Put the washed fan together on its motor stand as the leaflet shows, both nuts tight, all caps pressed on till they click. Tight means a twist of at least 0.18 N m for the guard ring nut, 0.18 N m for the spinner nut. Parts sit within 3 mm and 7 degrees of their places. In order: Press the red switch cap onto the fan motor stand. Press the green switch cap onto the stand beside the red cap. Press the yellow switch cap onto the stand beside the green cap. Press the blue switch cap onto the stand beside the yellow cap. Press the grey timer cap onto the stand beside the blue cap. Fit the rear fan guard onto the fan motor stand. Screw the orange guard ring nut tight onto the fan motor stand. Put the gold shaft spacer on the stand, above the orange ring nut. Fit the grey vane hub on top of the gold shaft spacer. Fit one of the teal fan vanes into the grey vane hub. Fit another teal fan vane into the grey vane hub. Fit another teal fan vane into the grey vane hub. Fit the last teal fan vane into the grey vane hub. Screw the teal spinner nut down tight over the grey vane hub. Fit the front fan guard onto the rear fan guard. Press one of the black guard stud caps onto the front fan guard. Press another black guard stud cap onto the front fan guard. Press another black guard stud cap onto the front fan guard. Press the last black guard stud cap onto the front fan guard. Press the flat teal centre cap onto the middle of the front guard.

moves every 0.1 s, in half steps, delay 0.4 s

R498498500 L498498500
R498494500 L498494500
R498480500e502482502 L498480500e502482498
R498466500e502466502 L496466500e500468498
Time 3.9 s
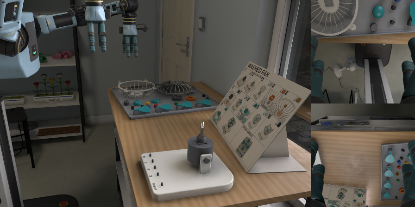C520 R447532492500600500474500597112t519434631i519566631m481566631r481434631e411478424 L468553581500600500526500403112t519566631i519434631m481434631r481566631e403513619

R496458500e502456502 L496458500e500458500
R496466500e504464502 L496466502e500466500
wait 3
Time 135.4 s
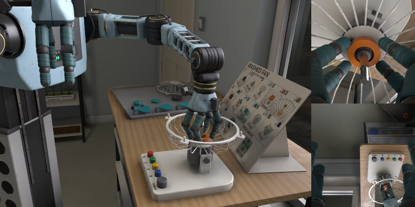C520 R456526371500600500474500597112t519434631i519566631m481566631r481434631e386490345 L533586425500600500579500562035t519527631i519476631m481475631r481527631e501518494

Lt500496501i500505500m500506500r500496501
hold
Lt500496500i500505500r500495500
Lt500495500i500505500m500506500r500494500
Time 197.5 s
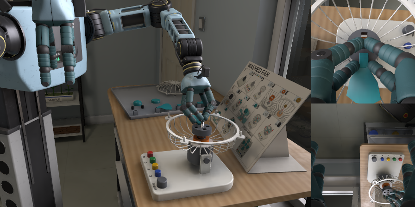C520 R456526371500600500474500597112t519434631i519566631m481566631r481434631e387491345 L533574430513582444404497473000t518508630i519494630m481488631r481515631e503505530

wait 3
Lt500498499
Lt500501499i500499499m500502499r500498499
Lt500507500i500492500m500498500r500501500
Lt500510500i500487500m500495500r500503500
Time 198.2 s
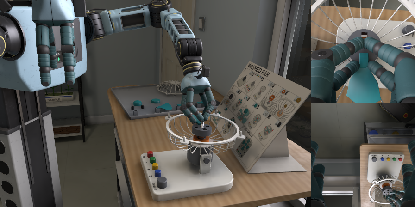C520 R456526371500600500474500597112t519434631i519566631m481566631r481434631e387491345 L533574430513582444404497473000t518508631i519495631m481488631r481515631e503505530

Lt500509501m500495501
Lm500495500
L498494502m500497500
L498474504500498500500m500499500
L497452508498494500500t500499500i500501500e493474507
L495444526498472500500i500501500
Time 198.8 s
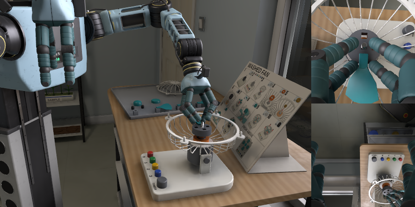C520 R456526371500600500474500597112t519434631i519566631m481566631r481434631e387491345 L533575430513582444404497473015t518516631i519485631m481484631r481517631e503505530

L491450549500446500500
L482466577500416500500
L478480596500392498500
L477492608500378498500
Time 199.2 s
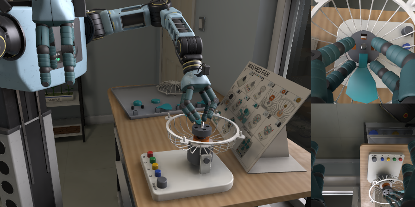C520 R456526371500600500474500597112t519434631i519566631m481566631r481434631e387491345 L533572430513582444404497472020t518518631i519482631m481482631r481518631e503504531

L479498612498370496500
L479502614498366496500e493478485
L478504616501366494500e499480468
L474506618503364494500e504484458
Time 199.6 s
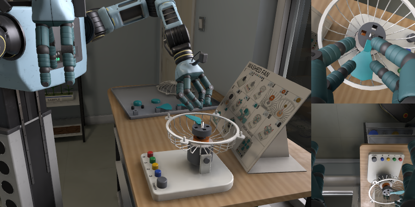C520 R456526371500600500474499597112t519434631i519566631m481566631r481434631e387491345 L531566439531582452419497441018t518517631i519483631m481482631r481518631e499494536

L472508618504366496500e508492457
L470510618504364496500e510500459
L468512617504366498500e511508467
L468516617506366499500e512516477
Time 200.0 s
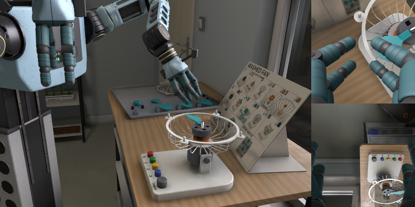C520 R456526371500600500474500597112t519434631i519566631m481566631r481434631e387491345 L529566457555581482474496404018t518517631i519483631m481482631r481518631e497490536

L466522617506366499500e513524491
L464526617506366501500e511530507
L464532615506366501500e510536523
L465538613504366502500e506542539
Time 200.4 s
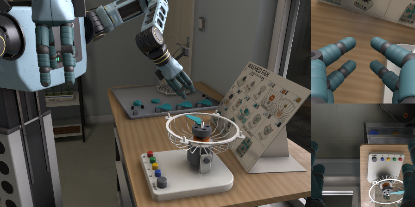C520 R456526371500600500474500597112t519434631i519566631m481566631r481434631e387491345 L525568475554581522542497409018t518517631i519483631m481482631r481518631e498489532

L465542613504366502500e501544552
L465548611504364502500
L465552611504366502500
L465554609504366502500e474566596
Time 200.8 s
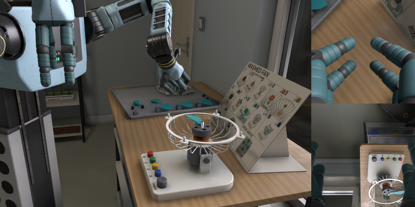C520 R456526371500600500474500597112t519434631i519566631m481566631r481434631e387491345 L520572493528580553590498457018t518517631i519483631m481482631r481518631e499492532

L465556607504368502500e461578609
L467556607502368504500e446578613
L467558607502368504500e428578617
L469558607502368502500e417570610
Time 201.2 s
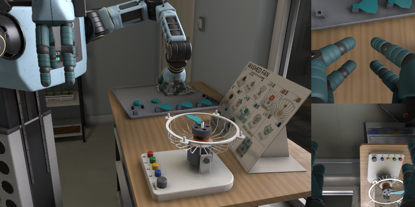C520 R456526371500600501474499597112t519434631i519566631m481566631r481434631e387491345 L514578510486580558597499525018t518517631i519483631m481482631r481518631e499499542

L469558605502370502500e407560601
L472556600502376502500
L475554590500386502500
L481550570500410500500
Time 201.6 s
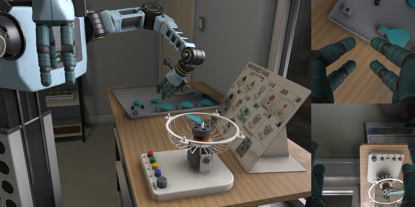C520 R456526371500600501474499597112t519434631i519566631m481566631r481434631e387491345 L508587525450579536558500581018t518517631i519483631m481482631r481518631e492511559

L487544551500436500500
L491532529
hold
hold
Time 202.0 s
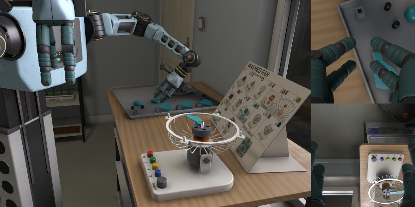C520 R456526371500600500474500597112t519434631i519566631m481566631r481434631e387491345 L504596540437578497495500600018t518517631i519483631m481482631r481518631e478519573

L498500502500498498500
hold
L498498500
L498502500
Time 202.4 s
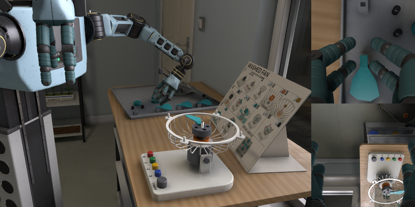C520 R456526371500600500474500597112t519434631i519566631m481566631r481434631e387491345 L503602546440578480468500595018t518517631i519483631m481482631r481518631e472521577

L500520500502500500500
L500536500
L498534500
L498522500502498500500
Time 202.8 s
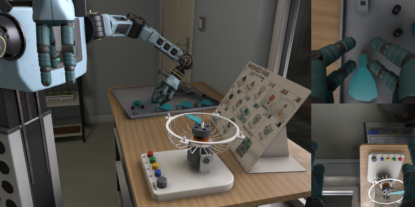C520 R456526371500600500474500597112t519434631i519566631m481566631r481434631e387491345 L503602546441578479467500594018t518517631i519483631m481482631r481518631e472521578

hold
hold
hold
hold
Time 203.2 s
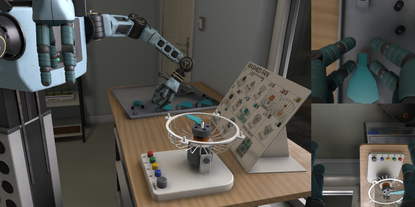C520 R456526371500600500474500597112t519434631i519566631m481566631r481434631e387491345 L503606546441578480467499594018t518517631i519483631m481482631r481518631e474521576

Lt500495500i500504500m500505500r500496500
L498500500
Lt500495500m500505500r500496500
Lt500495500i500504500m500501500r500496500
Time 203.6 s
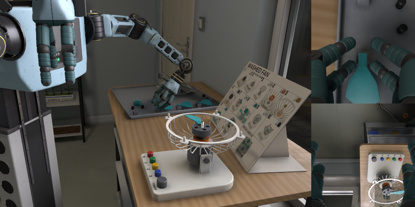C520 R456526371500600500474500597112t519434631i519566631m481566631r481434631e387491345 L503607546441578480466499594018t518517631i519483631m481482631r481518631e474521576

Lt500495500i500504501r500501500
Lt500495500r500501500
Lt500495500i500504501r500501500
Lt500496500i500506500
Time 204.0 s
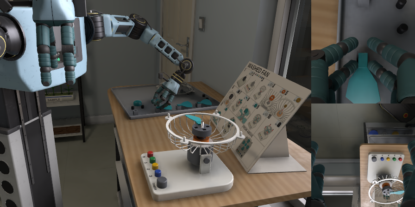C520 R456526371500600500474500597112t519434631i519566631m481566631r481434631e387491345 L503607546441578480466499594010t518512631i519486631m481485632r481515631e474521576

Li500506500
Lt500496497i500508496m500509496r500492497
Lt500497498i500504497m500507498r500494498
Lt500496498i500505497m500508498r500493498
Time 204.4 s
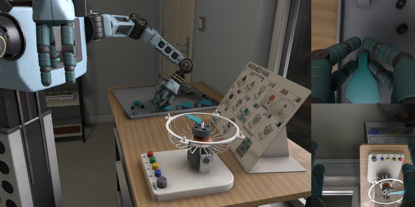C520 R456526371500600500474500597112t519434631i519566631m481566631r481434631e387491345 L503607546441578480466499594000t518506631i519490632m481485632r481515631e474521576

hold
hold
hold
hold
L498496500
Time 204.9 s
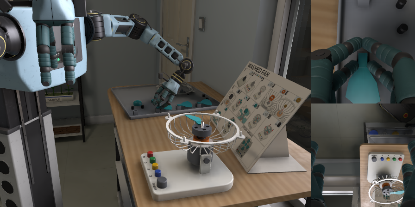C520 R456526371500600500474500597112t519434631i519566631m481566631r481434631e387491345 L503607546441578480466499594000t518505631i519492631m481486631r481514631e474522576

L498490500t500497499
L498484500i500505498
L498478502
L498472500m500506498
L500466498500502500500
L503458488500508500500t500498499
L509450475500520500500
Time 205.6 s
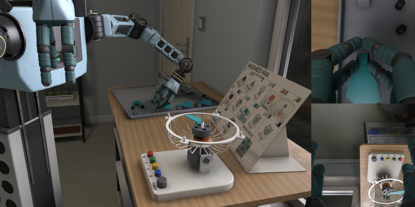C520 R456526371500600500474500597112t519434631i519566631m481566631r481434631e387491345 L503606546441578480466499594000t518505631i519492631m481487631r481513631e474521576

L520442442500544500500i500504498
L533436411500570500500
L542432382500592500500
L550430364500606500500
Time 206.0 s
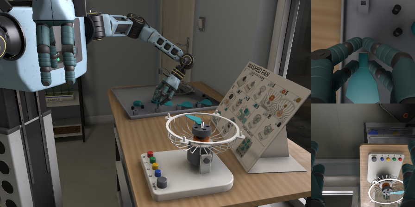C520 R456526371500600500474500597112t519434631i519566631m481566631r481434631e387491345 L503601545441578481468499595000t518505631i519492631m481487631r481513631e472521577

L553430355500612500500
L553430353500614500500
L551432348500616500500
L550434346500616500500e573454330
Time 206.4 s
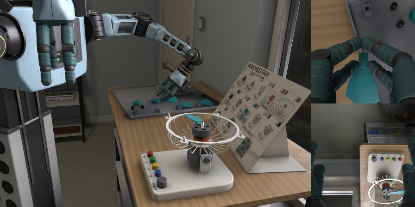C520 R456526371500600500474500597112t519434631i519566631m481566631r481434631e387491345 L508591533438578503503499600000t518505631i519492631m481487631r481513631e481519571

L546438344500618500500e554442322
L542442339498620498500e534440324
L536450337498622498500e515448331
L529456334498624498500t500498499e498452339
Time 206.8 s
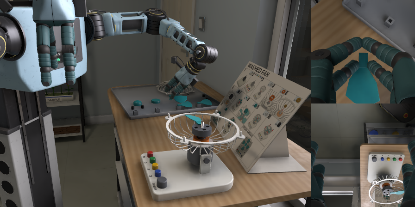C520 R456526371500600500474500597112t519434631i519566631m481566631r481434631e387491345 L517581512450578538559499581000t518505631i519492631m481487631r481513631e497514551

L521464331498624498500e483454348
L515472329498626498500e473462363
L509480326498626498500
L504484323498626498500
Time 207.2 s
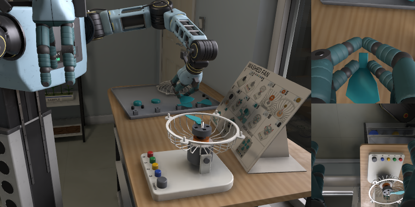C520 R456526371500600500474500597112t519434631i519566631m481566631r481434631e387491345 L525572488482578559595499530000t518505631i519492631m481487631r481513631e504506525

L500488323498626500500
L497490325498626500500
L498492335496620500500
L499496351496608500500
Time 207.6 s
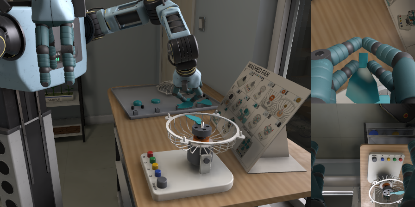C520 R456526371500600500474500597112t519434631i519566631m481566631r481434631e387491345 L528568461522579558594499466000t518505631i519492631m481487631r481513631e501500502

L499506387496582500500t500499499i500503498
L500516424496556500500
L500516460496532500500
Lt500498499
